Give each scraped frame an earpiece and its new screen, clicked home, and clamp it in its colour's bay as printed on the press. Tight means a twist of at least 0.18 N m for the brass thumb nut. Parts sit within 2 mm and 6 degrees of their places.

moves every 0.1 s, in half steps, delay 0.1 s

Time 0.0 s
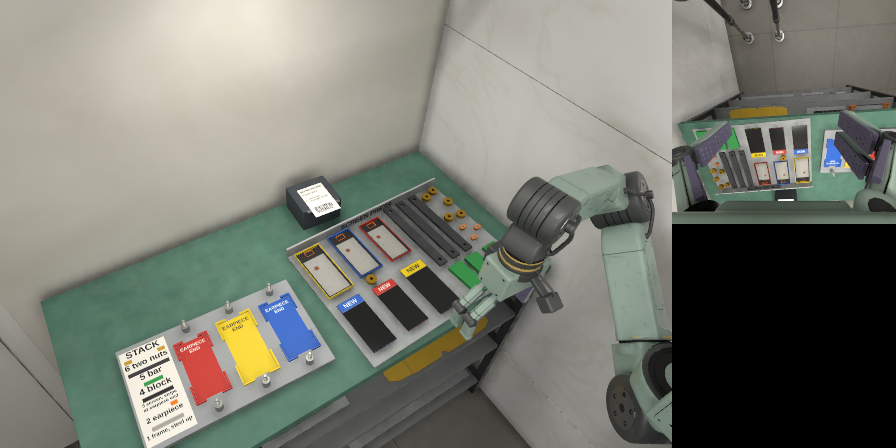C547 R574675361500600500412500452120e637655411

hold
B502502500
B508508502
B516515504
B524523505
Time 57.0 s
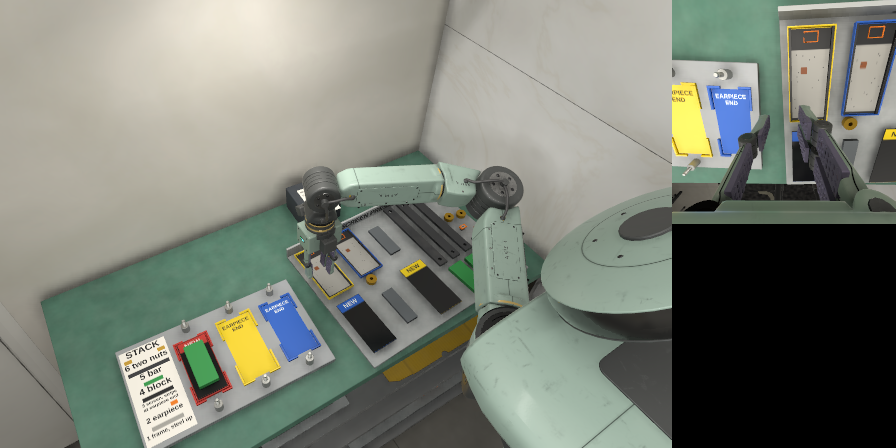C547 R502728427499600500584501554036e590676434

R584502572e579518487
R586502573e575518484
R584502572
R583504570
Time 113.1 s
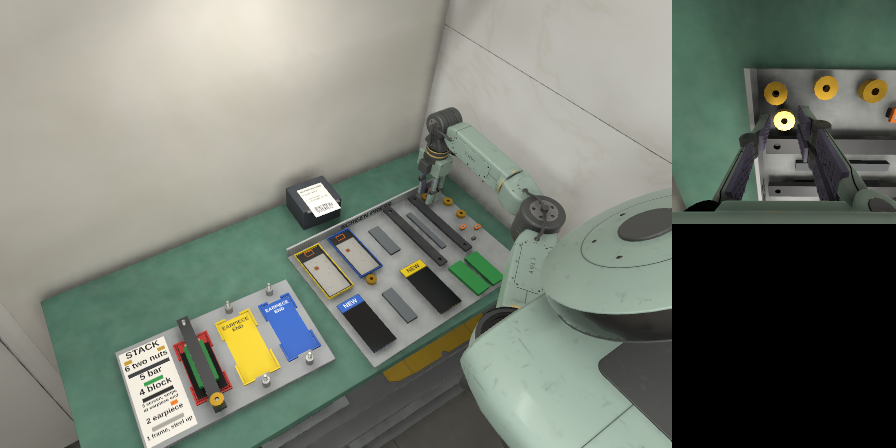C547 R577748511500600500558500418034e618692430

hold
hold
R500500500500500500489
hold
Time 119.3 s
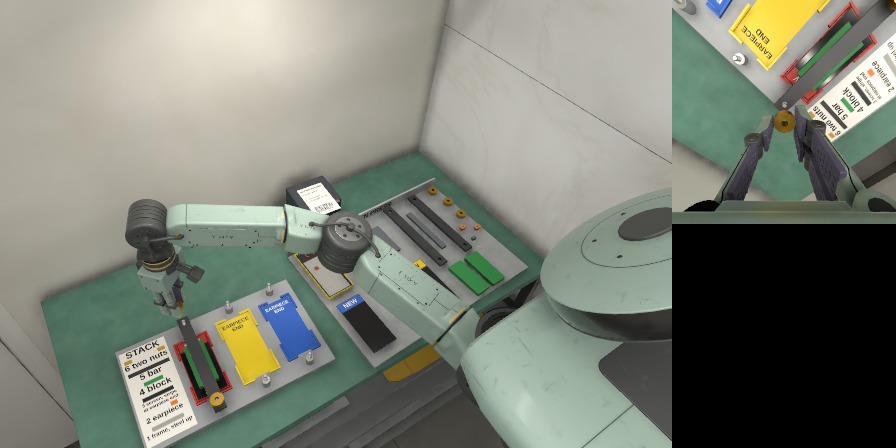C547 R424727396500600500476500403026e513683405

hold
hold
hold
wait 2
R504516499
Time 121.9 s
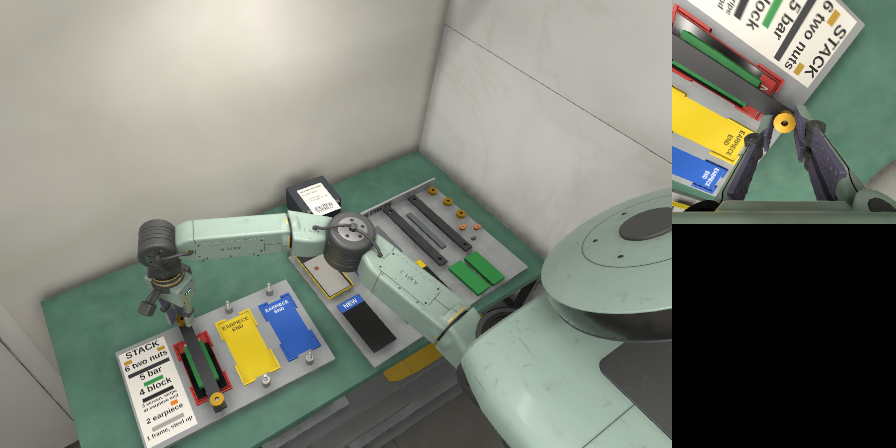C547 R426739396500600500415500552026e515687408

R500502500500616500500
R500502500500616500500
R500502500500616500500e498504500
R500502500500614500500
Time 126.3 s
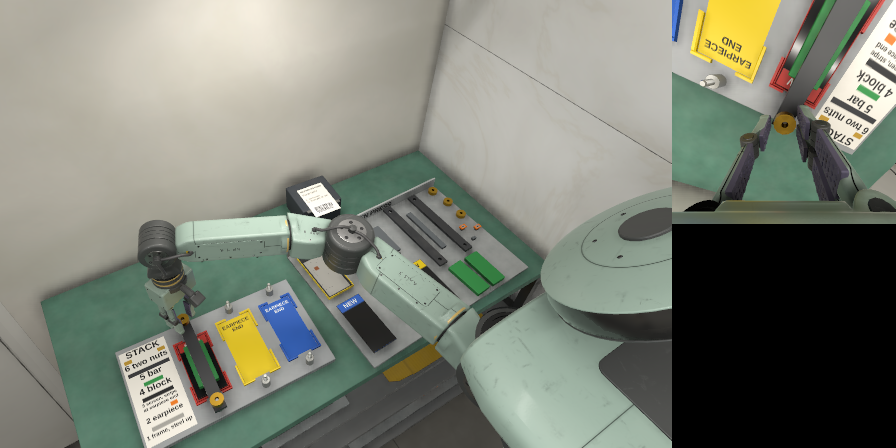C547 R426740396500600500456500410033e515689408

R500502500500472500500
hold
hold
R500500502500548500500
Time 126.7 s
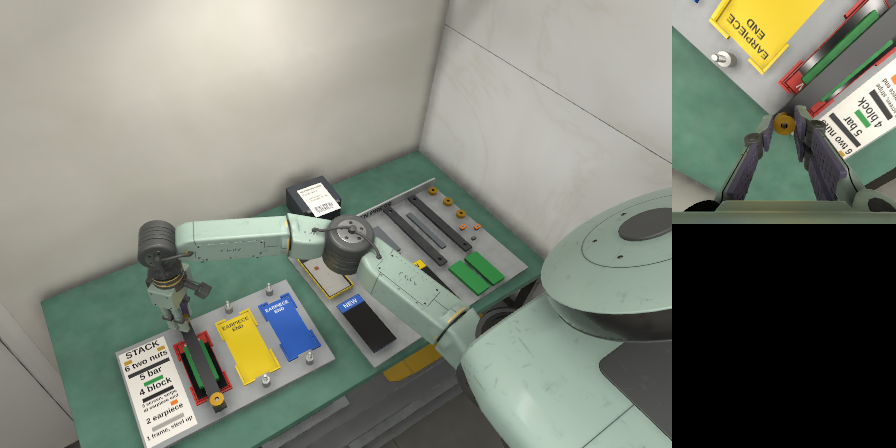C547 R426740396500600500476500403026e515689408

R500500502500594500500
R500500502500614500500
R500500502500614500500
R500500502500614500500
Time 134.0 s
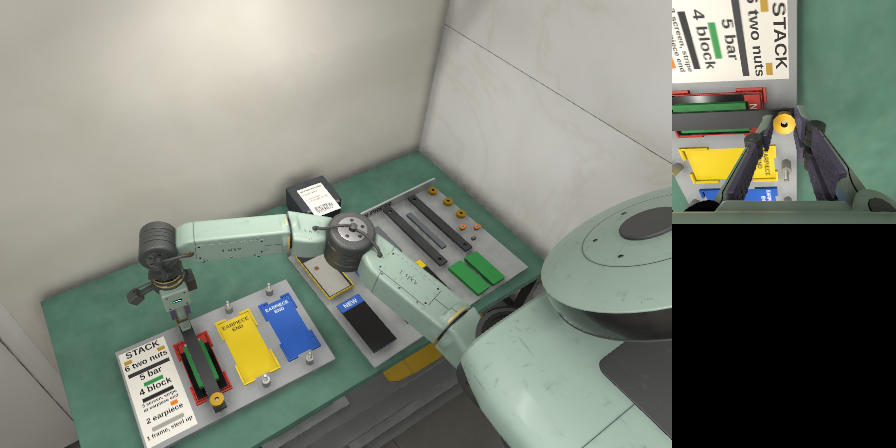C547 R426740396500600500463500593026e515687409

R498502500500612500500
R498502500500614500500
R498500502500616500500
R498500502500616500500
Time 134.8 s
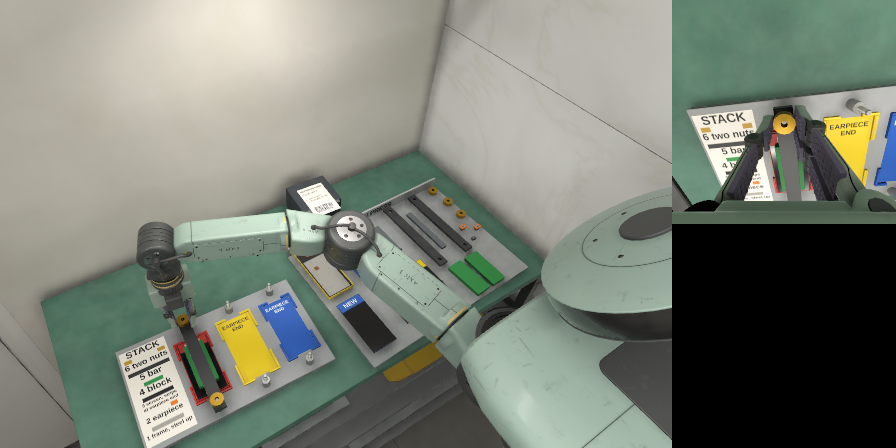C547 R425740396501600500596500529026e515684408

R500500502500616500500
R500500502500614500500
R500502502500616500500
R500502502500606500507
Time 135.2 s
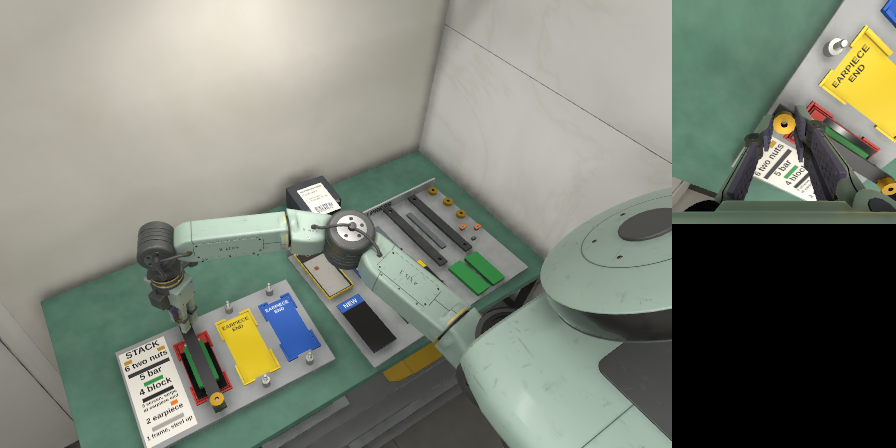C547 R425740396500600500586500449026e515684407

R502500502500572500500
R502500502500520500500
R500500500500460500500
R498500500500412500500
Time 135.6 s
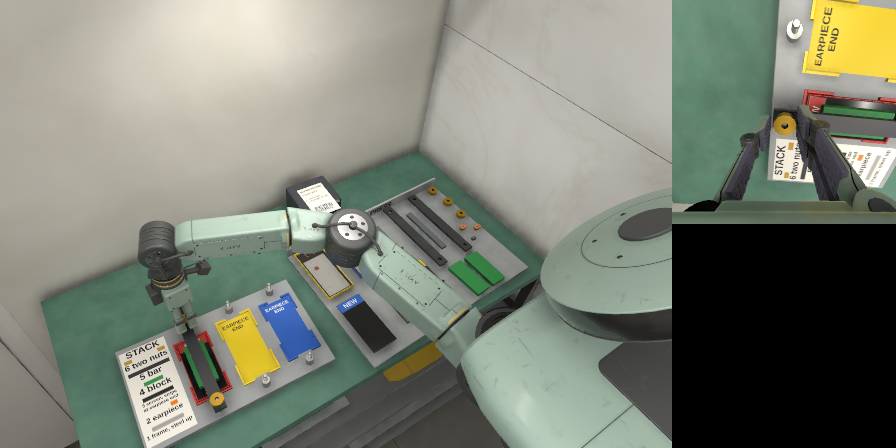C547 R425740396500600500562500421033e515683408

R498500500500390500500
R500500498500384500500
R500500498502384500500
R500500500502384500500
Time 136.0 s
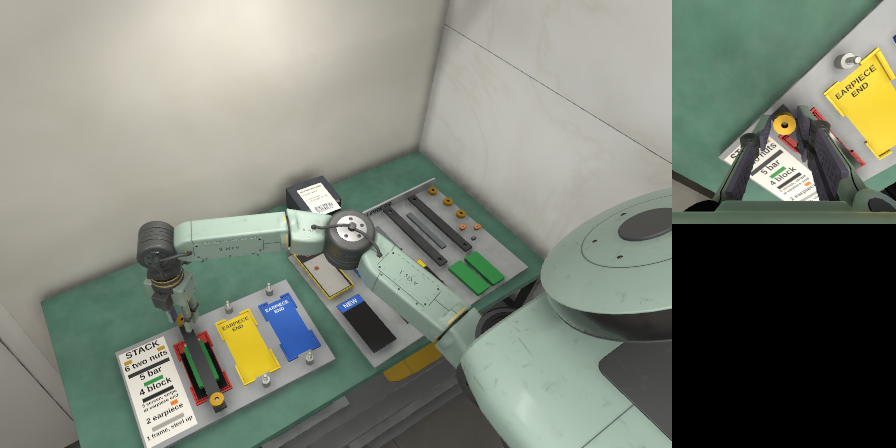C547 R425740396500600500599500487033e515684407

R500500500500384500500
R500500498500386500500
R500500500500382500500
R500500500500386500500
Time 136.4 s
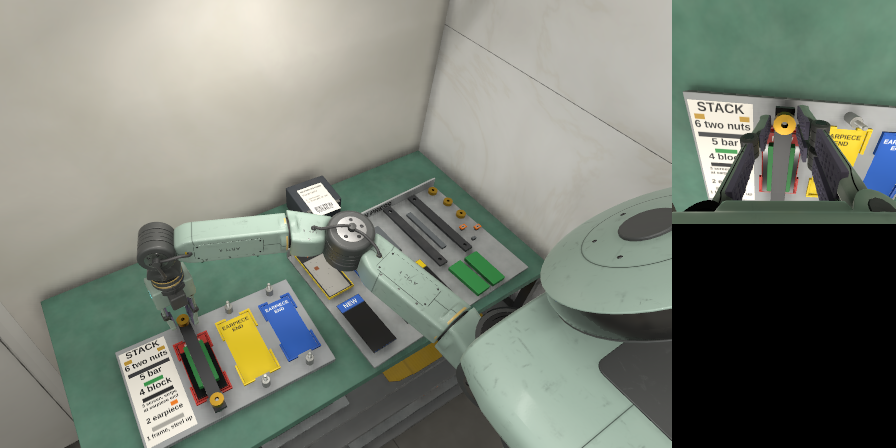C547 R425740396500600500576500565033e515685408

R500500500500386500500
R502500498500386500500
R502500500500386500500
R500500500500384500500
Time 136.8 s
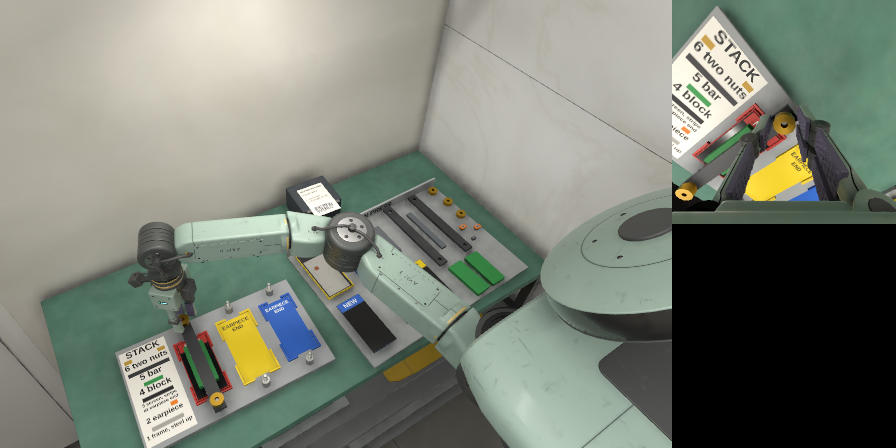C547 R426740396500600500503500600033e515686408

R500502500500386500500
R500502500500386500500
R500500500500384500500
R500498500500386500500
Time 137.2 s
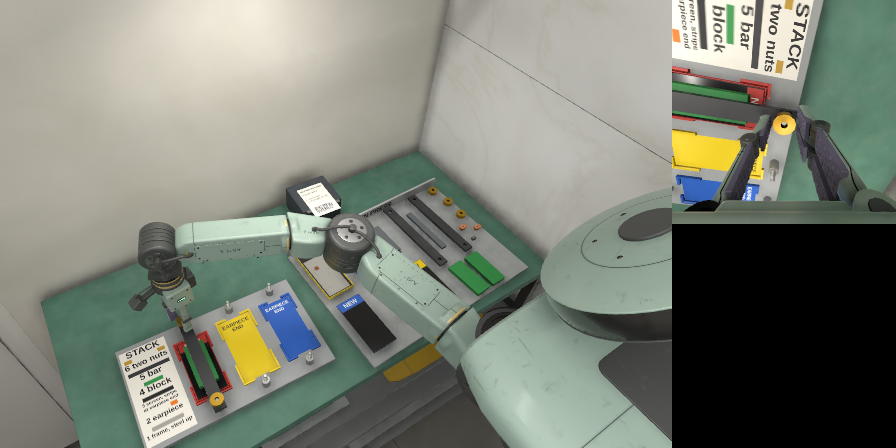C547 R426740396500600500428500570033e515687408

R500500500500382500500
R502500502500384500500
R502500502500384500500
R500500500500384500500
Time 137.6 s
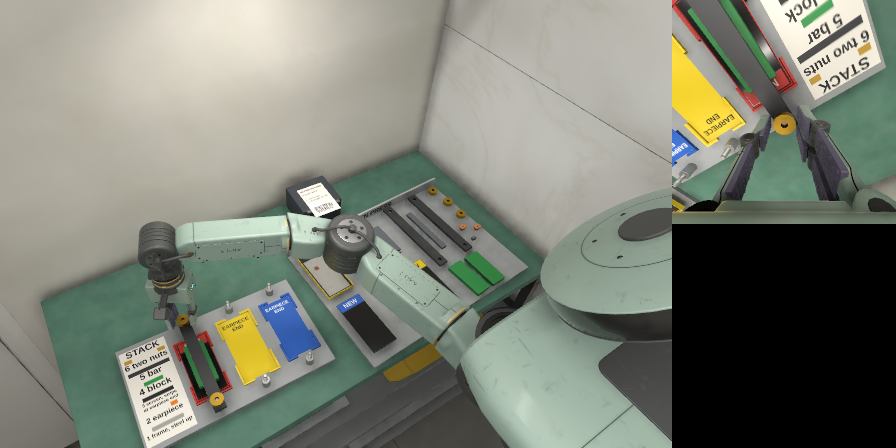C547 R426740396500600500400500494033e515688408

R498500500500384500500
R498500500500386500500
R500500500500386500500
R500500500500392500491
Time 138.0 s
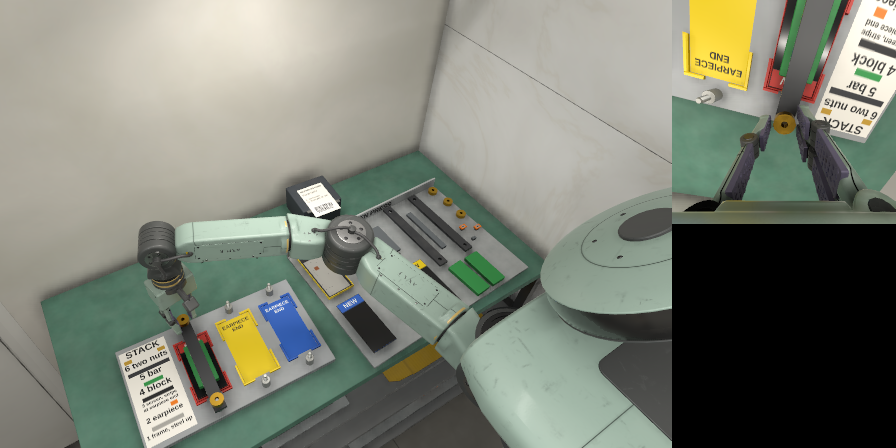C547 R425740396500600500438500421033e515689408

R500500500500432500500
R500500500500472500500
hold
hold
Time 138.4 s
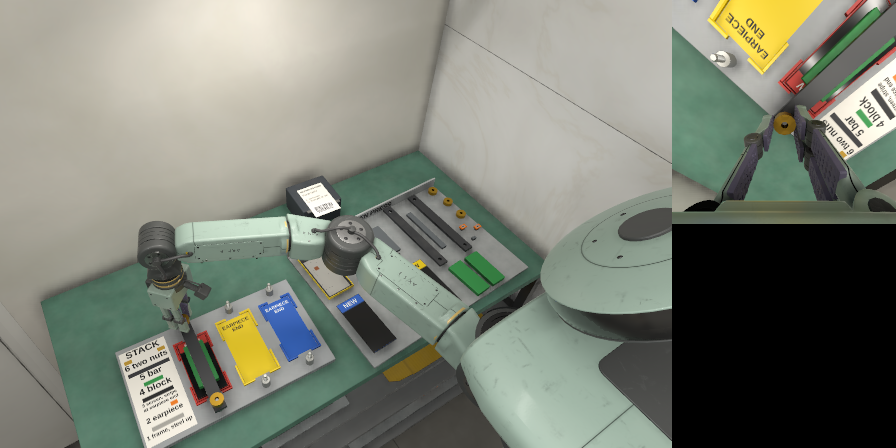C547 R426740396500600500476500403026e514689408

R500500500500546500500
R500500500500594500500
R500500500500614500500
R500500500500612500500
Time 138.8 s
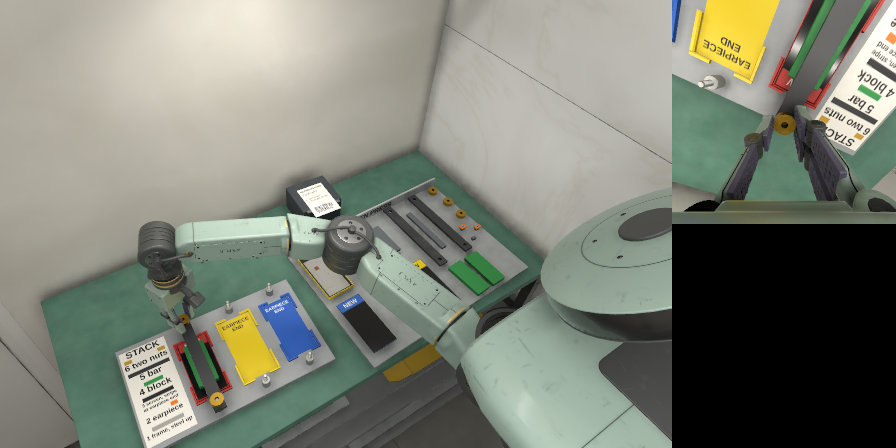C547 R426740396500600500438500422026e515689408

R500500500500614500500e503506503
R500500500500614500500
R500500500500618500500
R500500500500618500500
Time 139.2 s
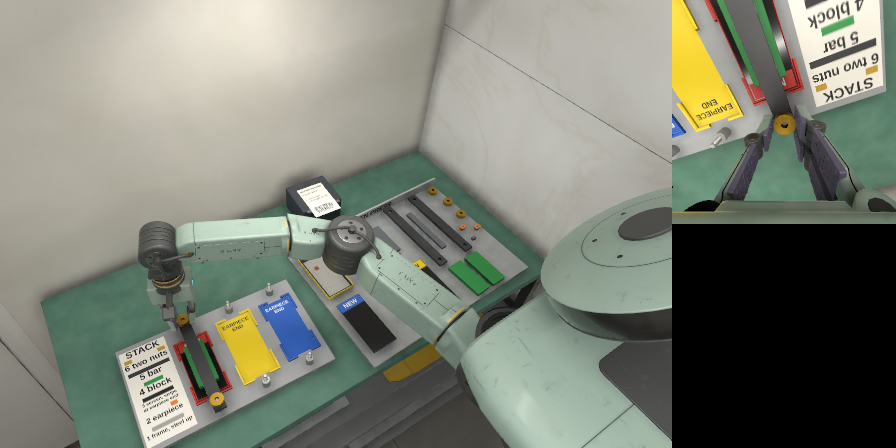C547 R426740396500600500400500492026e515689409

R500500500500616500500
R500500500500616500500
R500500500500616500500
R500500500500614500500
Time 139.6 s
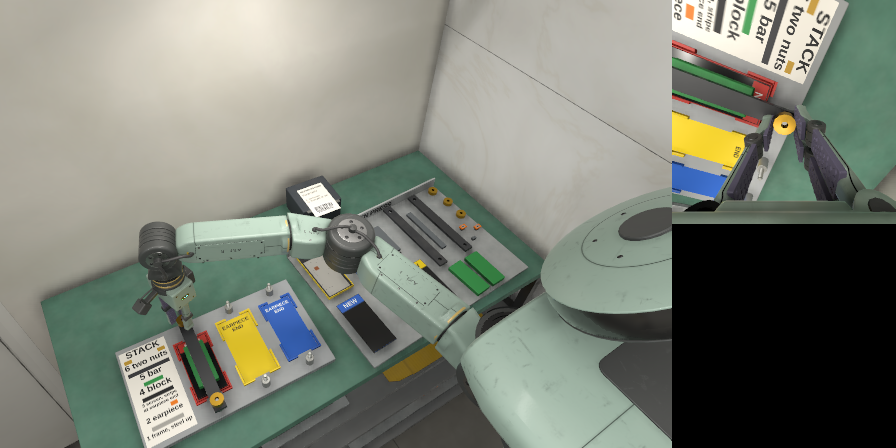C547 R426740396500600500428500569026e515688409

R500500500500614498500
R500500500500616498500
R500500502500614500500
R500500502500614500500
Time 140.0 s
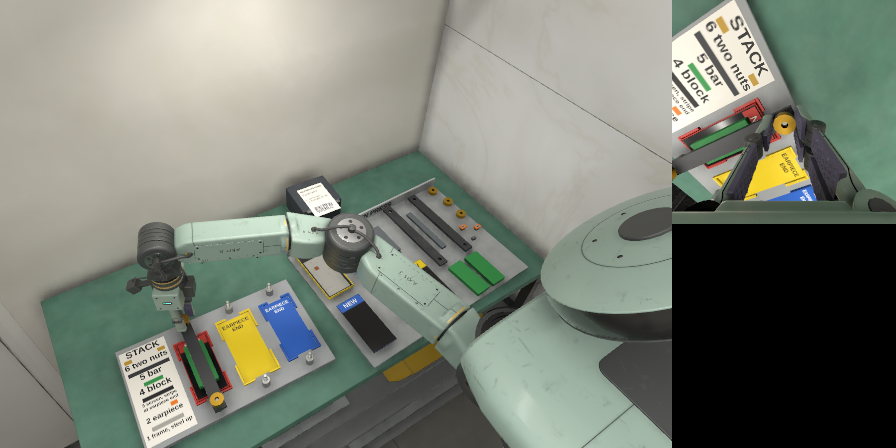C547 R425740396500600500503500600026e515687408

R500500502500616500500
R500500502500616500500
R500500502500616500500
R500500502500614500500
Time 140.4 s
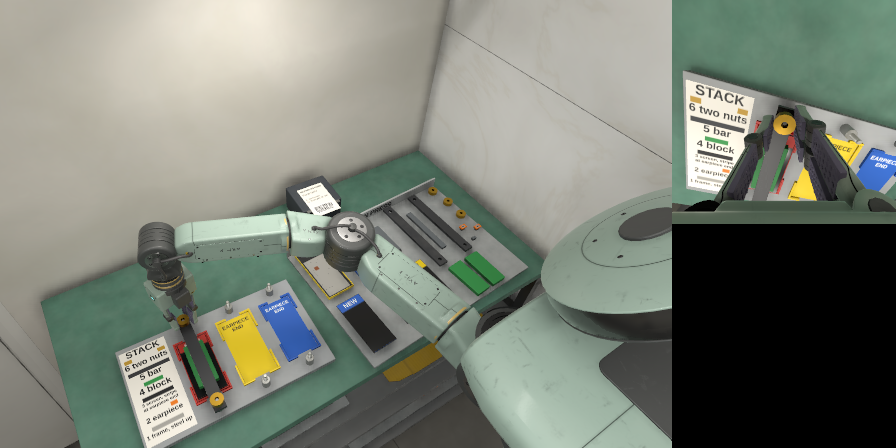C547 R425740396500600500576500565026e515686408

R500500502500616500500
R500500502500614500500
R500500502500612500500
R500500502500616500500
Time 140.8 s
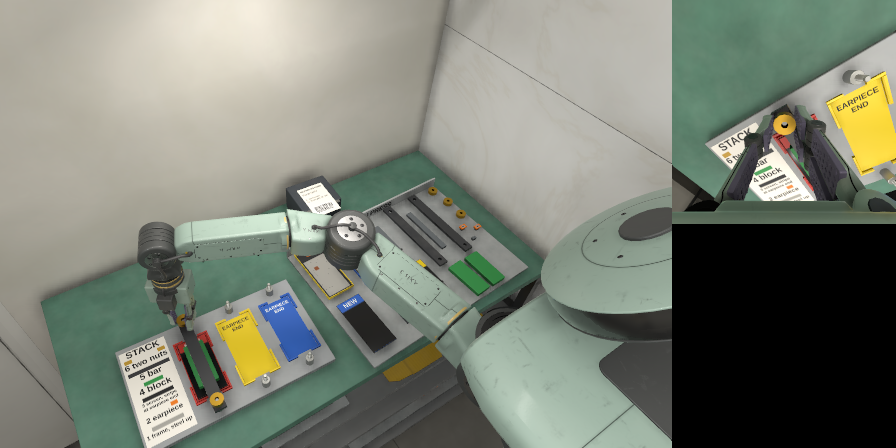C547 R425740396500600500599500488026e515685408

R500500500500616500500
R500500500500608500507
R500500500500570500500
R500500500500522500500
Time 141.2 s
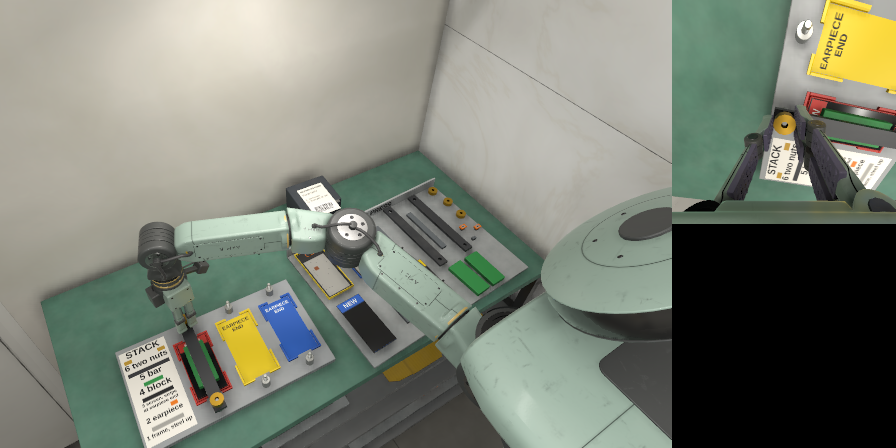C547 R425740396500600500562500422026e515683408

R500500500500460500500
R500500500500414500500
R500502500500390500500
R500500500500386500500
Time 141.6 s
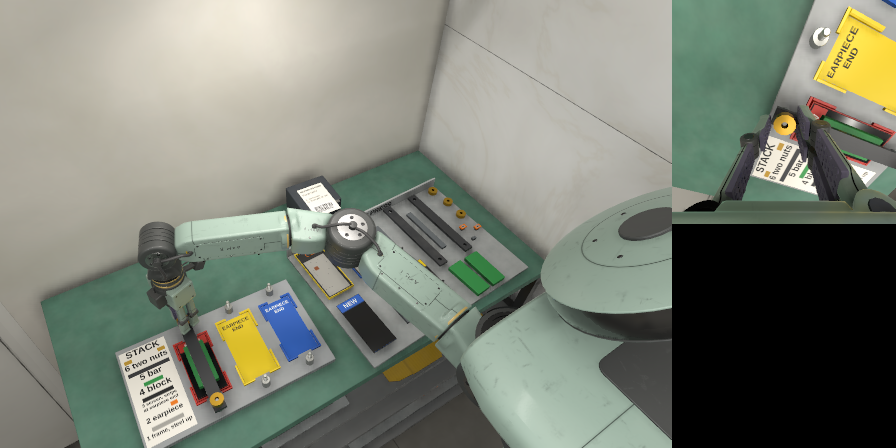C547 R425740396500600500585500448033e515683408

R500500500500388500500
R500500498500386500500
R500500498500388500500
R500500498500388500500
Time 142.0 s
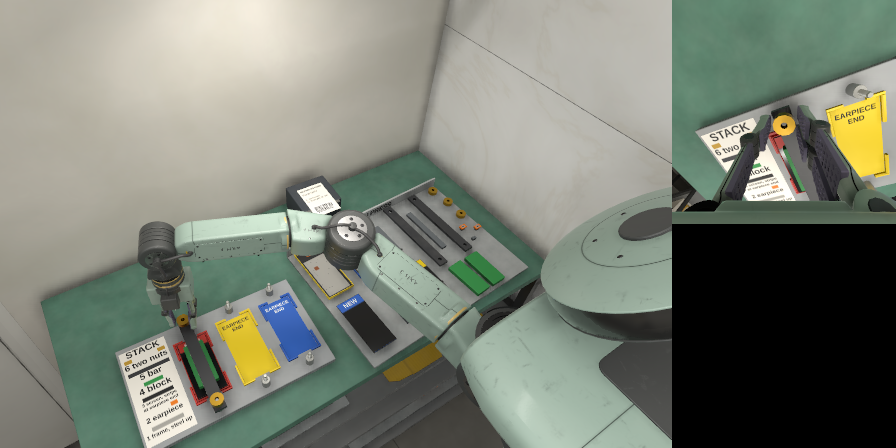C547 R425740396500600500596500527033e515685408

R500500500502388500500
R500500500502388500500
R500500500500384500500
R500500500500388500500
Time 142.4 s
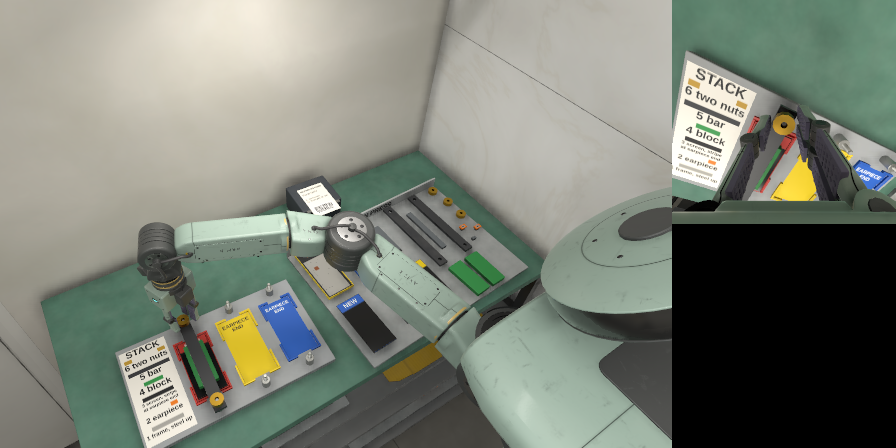C547 R425740396500600500546500589033e515686408

R500500500500386500500
R502500500500386500500
R502502500500386500500
R500502500500386500500
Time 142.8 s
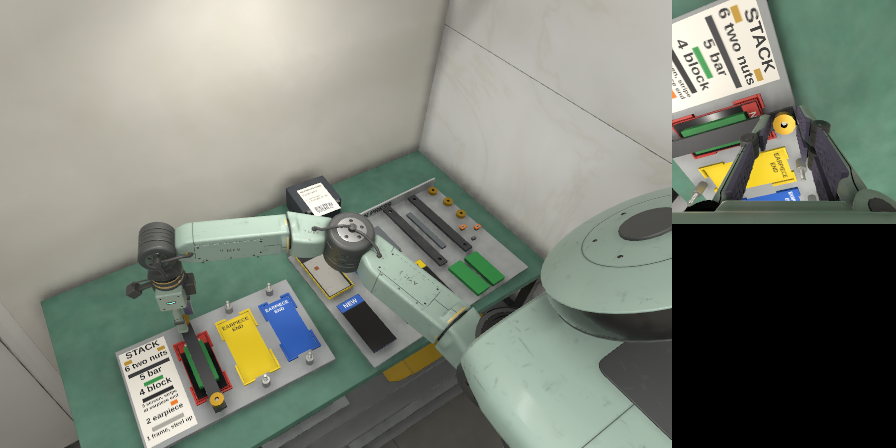C547 R426740396500600500467500594033e515687408

R500500500500386500500
R500498500500386500500
R500498500500386500500
R500500500500388500500
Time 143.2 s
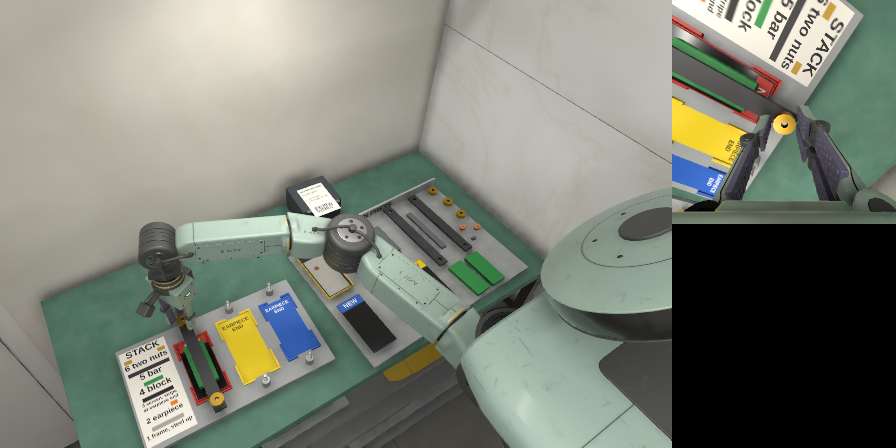C547 R426740396500600500408500540033e515688409

R500502500500386500500
R500500502500386500500
R500500502500388500500
R500500500500388500500
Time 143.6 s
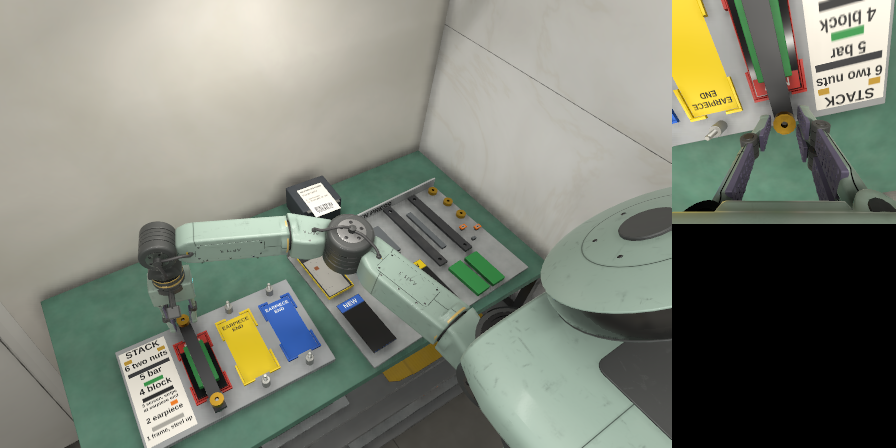C547 R425740396500600500408500460033e515688408

R500500500500388500500
R500500500500394500491
R500500500500430500500
R500500500500470500500
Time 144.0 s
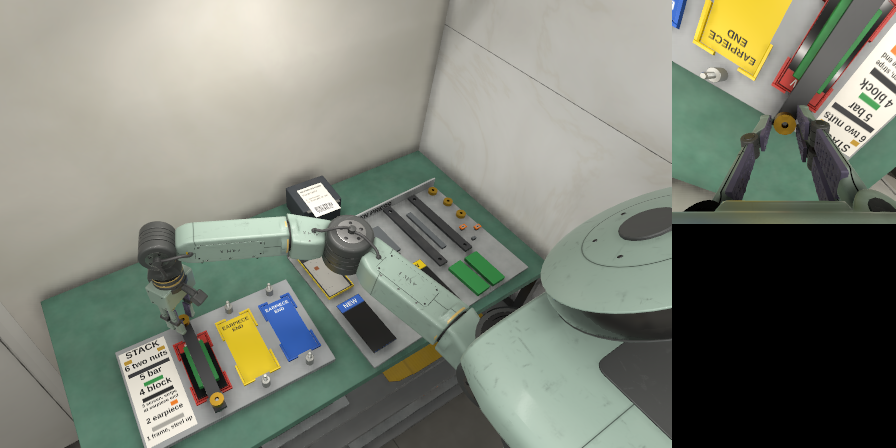C547 R426740396500600500461500408030e515689408

hold
hold
R500500500500544500500
R500500500500588500500
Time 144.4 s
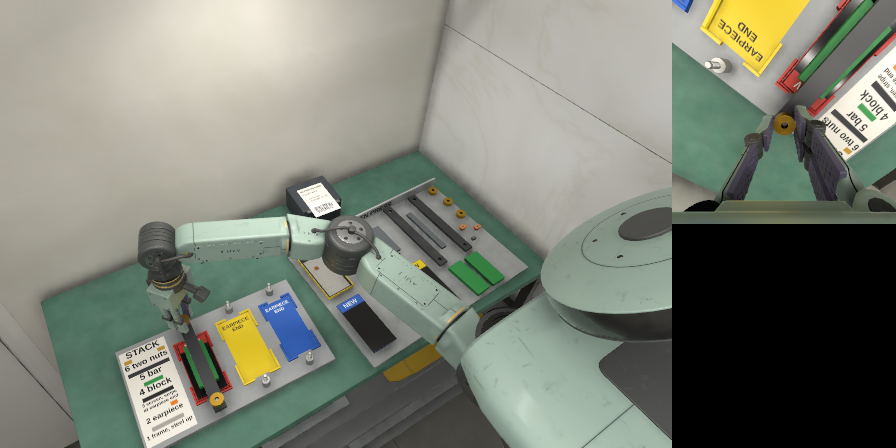C547 R426740396500600500465500407026e515689408

R500500500500608500500e503506503
R500500500500608500500
R500500500500608500500
R500500500500610500500
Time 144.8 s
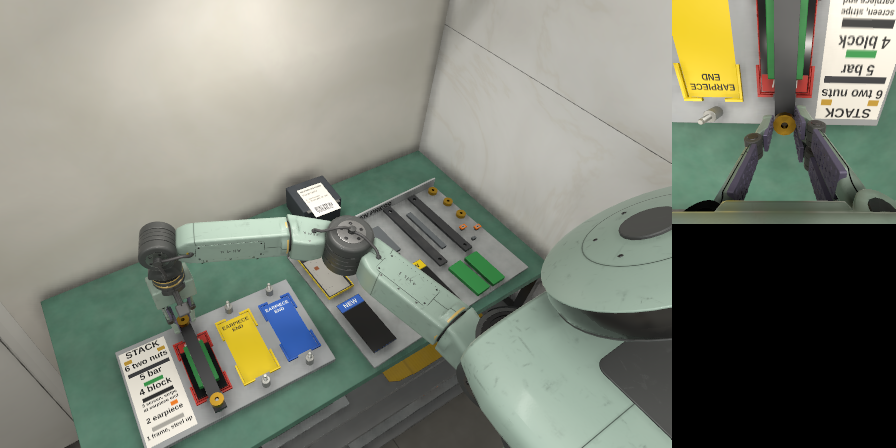C547 R426741396500600500410500457026e515690409

R500500500500608500500
R500500500500608500500
R500500500500606500500
R500500500500610500500
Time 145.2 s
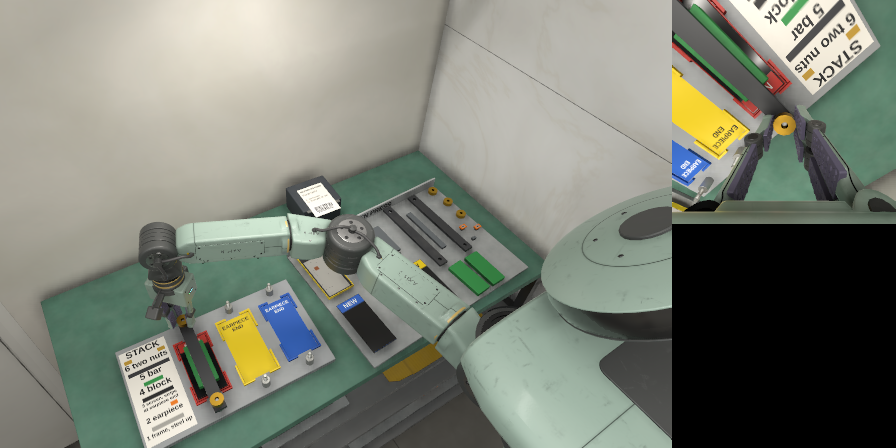C547 R426741396500600500406500533026e515689409

R500500500500608498500
R500500500500610498500
R500500500500610500500
R500500500500610500500
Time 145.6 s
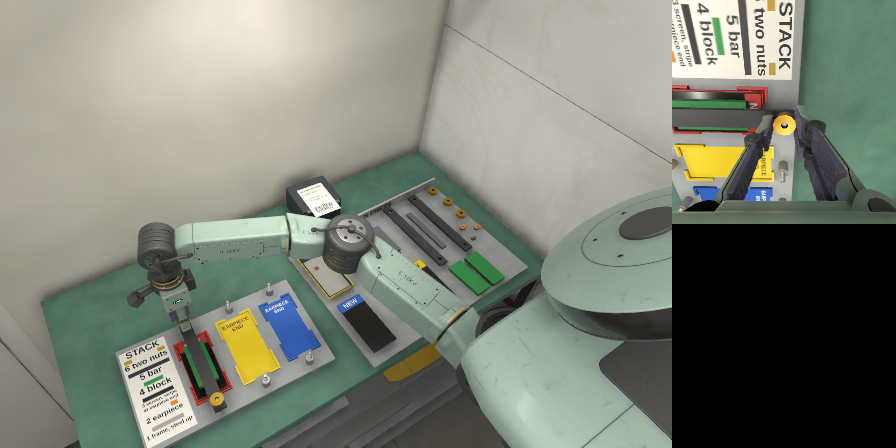C547 R425741396500600500457500590026e515688408

R500500500500606500500
R500500500500606500500
R500500500500608500500
R500500500500608500500
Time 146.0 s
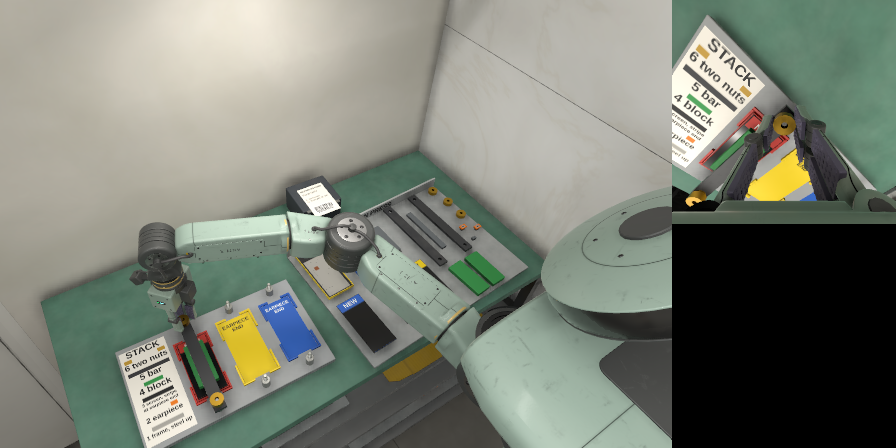C547 R425741396500600500533500594026e515687408

R500500500500608500500
R500500500500606500500
R500500500498606500500
R500500500498602500490
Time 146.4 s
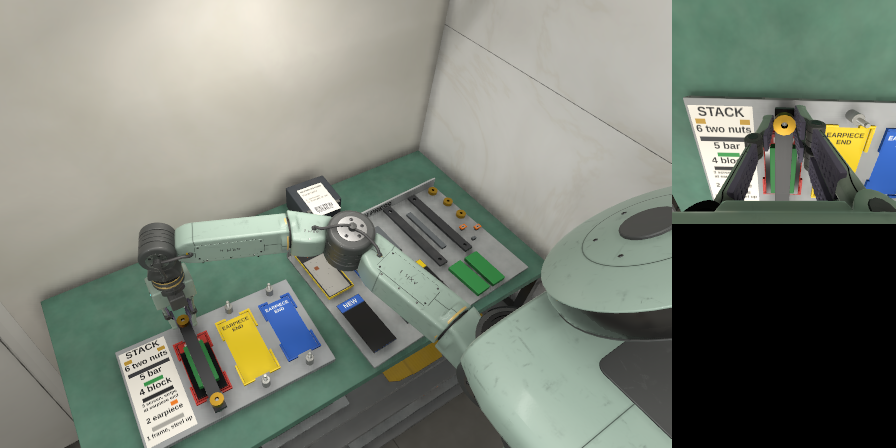C547 R425741396500600500590500544026e515686408

R500500500500568500490
R500500498500534500490
R498500498500530500500
R498500498498546500500
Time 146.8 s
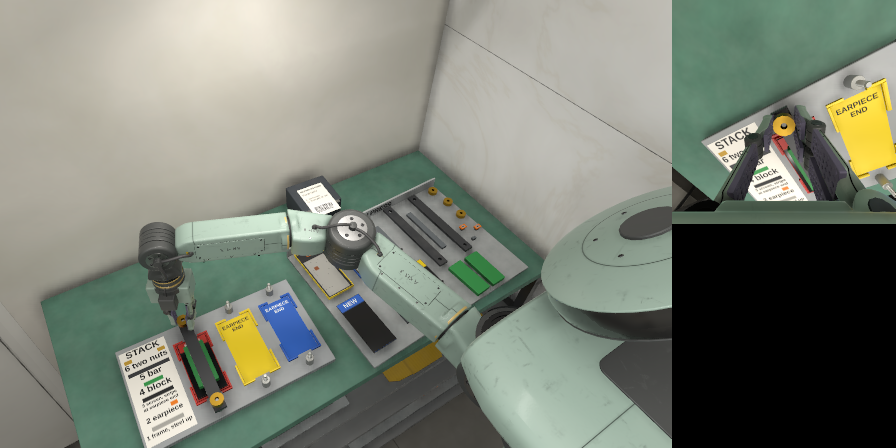C547 R425741396500600500600500502025e515685408

R498500498498556500500
R498500500500560500500
R498500498500560500500
R498500500500560500500
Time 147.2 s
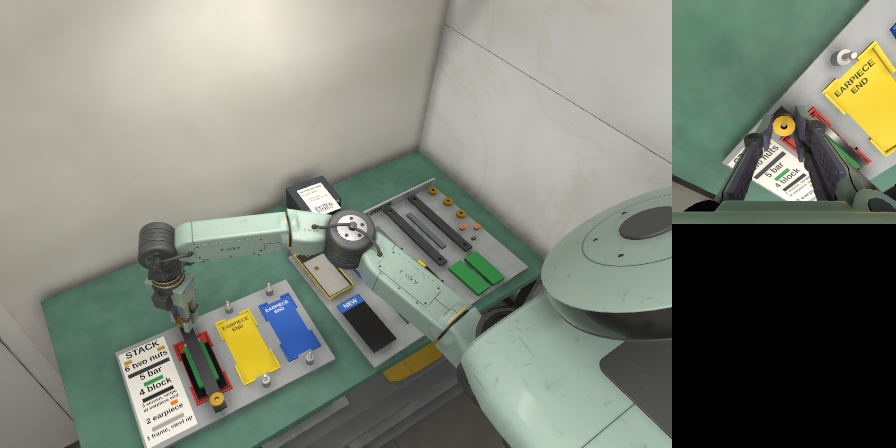C547 R426741396500600500594500465026e515684408

R502500502500562500500
R502500502500558500500
R500500500500536500500
hold
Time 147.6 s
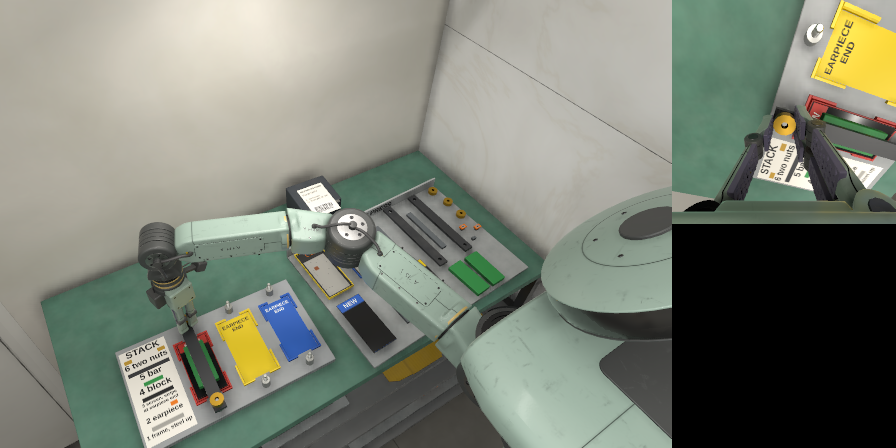C547 R425741396500600500572500431025e515683408

hold
hold
R500500500500520500500
R500500500500536500500
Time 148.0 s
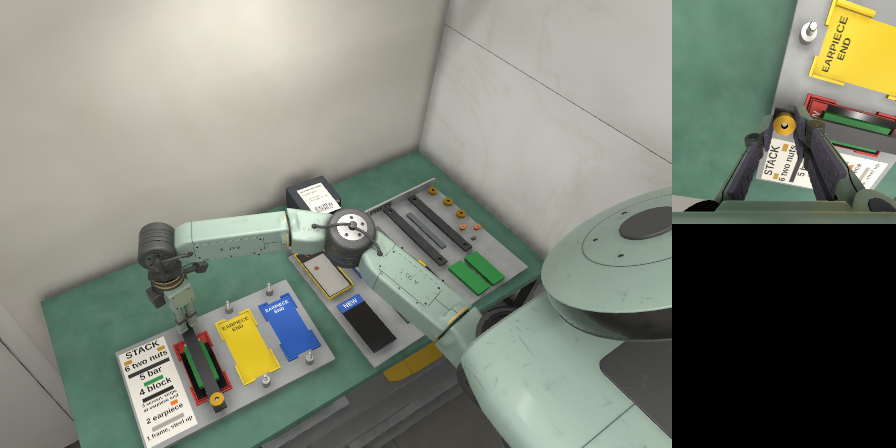C547 R425741396500600500570500428025e515683408

R500500500500528500500
R498500500
hold
hold
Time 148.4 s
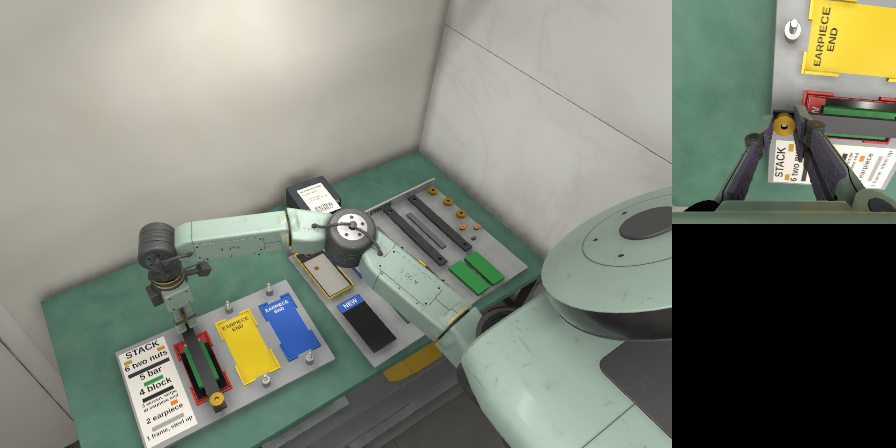C547 R426741396501600500558500418025e515683408

R498500500500502502510
hold
hold
hold
hold
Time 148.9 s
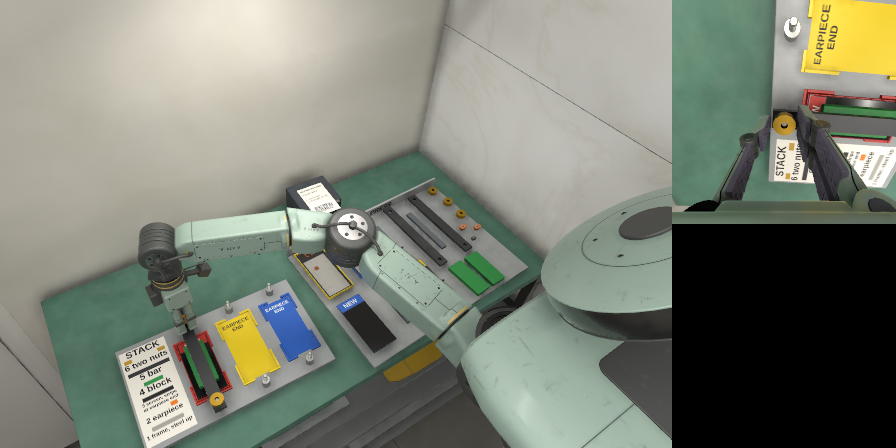C547 R425741396500600500557500418035e515683408

hold
R502478502500498500500
R509458506500494500511
R536456521500478500500
